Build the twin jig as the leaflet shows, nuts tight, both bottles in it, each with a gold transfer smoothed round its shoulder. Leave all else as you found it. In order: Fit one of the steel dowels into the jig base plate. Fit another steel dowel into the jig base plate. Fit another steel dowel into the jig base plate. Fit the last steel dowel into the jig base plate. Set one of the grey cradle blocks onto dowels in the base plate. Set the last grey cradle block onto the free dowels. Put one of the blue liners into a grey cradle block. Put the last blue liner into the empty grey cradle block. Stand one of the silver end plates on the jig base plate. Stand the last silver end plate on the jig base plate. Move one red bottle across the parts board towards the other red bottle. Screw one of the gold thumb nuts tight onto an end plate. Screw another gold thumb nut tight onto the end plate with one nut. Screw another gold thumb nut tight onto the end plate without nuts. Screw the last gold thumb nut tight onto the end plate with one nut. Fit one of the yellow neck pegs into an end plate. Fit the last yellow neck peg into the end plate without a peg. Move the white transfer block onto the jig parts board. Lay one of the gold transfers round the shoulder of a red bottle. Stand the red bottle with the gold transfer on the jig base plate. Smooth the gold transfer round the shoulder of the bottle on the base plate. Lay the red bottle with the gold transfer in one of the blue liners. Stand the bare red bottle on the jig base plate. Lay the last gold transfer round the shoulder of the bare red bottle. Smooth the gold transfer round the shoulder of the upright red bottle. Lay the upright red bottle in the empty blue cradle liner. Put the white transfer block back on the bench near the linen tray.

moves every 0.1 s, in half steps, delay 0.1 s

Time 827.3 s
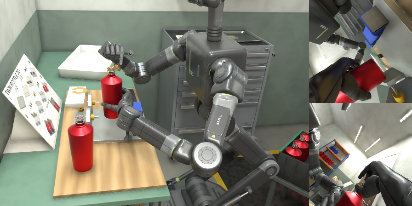C527 R472612543516542411526411462008t515531624i516563625m506544574r490540566l479539560e492660643 L465649538424509565435498424070t517500625i521415626m505415626r488414622l474413609e550655453

hold
hold
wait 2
R501498509
R500498517e501496515
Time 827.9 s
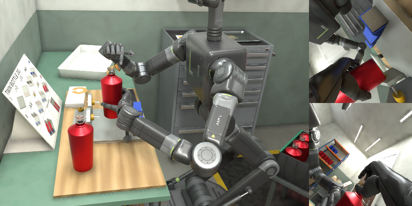C527 R472612544516542411525411462008t515531624i516563625m506544574r490540566l479539560e492660643 L464649538425510565435498424070t517500625i521415626m505415626r488414622l473413609e550655453

R499498519 Le497496497
R499498519
R499496519
R500498517
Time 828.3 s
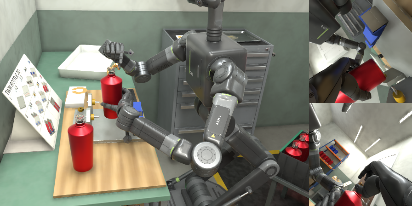C527 R471612548516542411525411463008t515531624i516563625m506544574r490540566l479539560e492659646 L464649538425510565435498424070t517500625i521415626m505415626r488414622l473413609e550655452

R500498511
Lt498444489r500509499l501503501
hold
hold
Ll500502500
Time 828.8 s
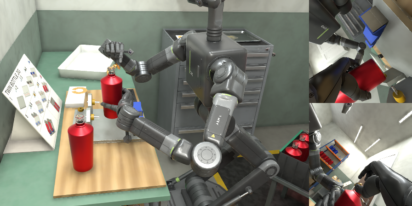C527 R471612549516542411525411462008t515531624i516563625m506544574r490540566l479539560e493659647 L464649538425510565435498424070t517500625i521415626m505415626r488414621l474413609e550655452

R501498503
R496498505
R489498507
R487498506
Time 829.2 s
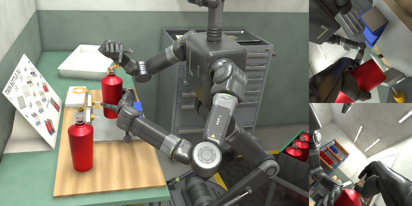C527 R470612549516542411525411462008t515531624i516563625m506544574r490540566l479539560e492659647 L464649538425510565435498424070t517500625i521415626m505415626r488414621l474413609e550655452

R487498506
R487496506
R488496509 Ll500503501
R488498509
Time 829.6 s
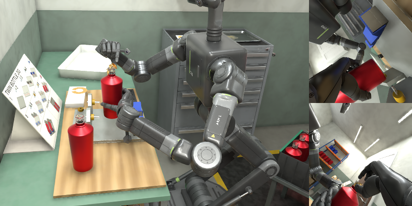C527 R466611551516542411526411463008t515531624i516563625m506544574r490540566l479539560e492659646 L464649538425510565435498424070t517500625i521415626m505415626r488414621l474413609e550655452

R487498506
R492498504
hold
hold
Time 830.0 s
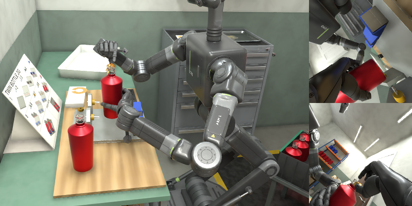C527 R464612551516542411526411463008t515531624i516563625m506544574r490540566l479539560e491658646 L464649538425510565435498424070t517500625i521415626m505415626r488414621l474413609e550655452

hold
R502496505 L505496504500504500500
R501496509500498500500 L508494507500506500500
R502494513500494500500 L509490512500508500500
R500492517500492500500 L512490513500510500500
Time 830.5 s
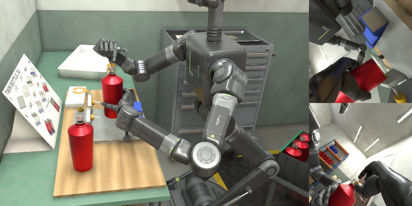C527 R464611553518542411526411463008t515531624i516563625m506544574r490540566l479539560e491658646 L466648539427510568432498427070t517500625i521415626m505415626r488414621l474413609e549655453

R502490518500492500500 L512490513499512502500
R502492518500492500500 L514490514499512502500
R501492515500494500500 L512488513500512500500
R501492515500494500500 L514490514500512500500
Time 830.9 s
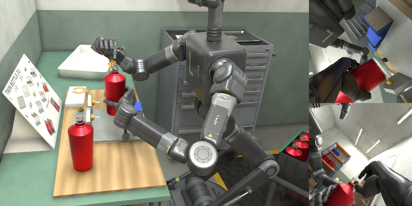C527 R464610556523542412528411464008t515531624i516563625m506544574r490540566l479539560e490657646 L468647542433509574426498433070t517500625i521415626m505415626r488414621l474413609e547655454

R501492515500492500500 L512490513500512500500
R501492515499492502500 L512490513498512499500t497444489l499502501
R501492515499492502500 L512490513498512499500
R502492513500492500500 L514490516500512500500
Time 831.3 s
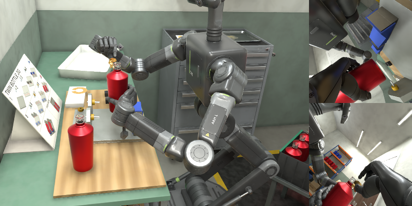C527 R464609559527542413530411466008t515531624i516563625m506544574r490540566l479539560e489655646 L471646545440510579420498440070t516500625i521415626m505415626r488414621l473412609e544655456

R503492514500492500500 L514490516500512500500e488508515
R503490514500492500500 L514490514499512502500e488510517
R502492511500494500500 L512490513500512500500
R502492511502492501500 L512490513500510500500
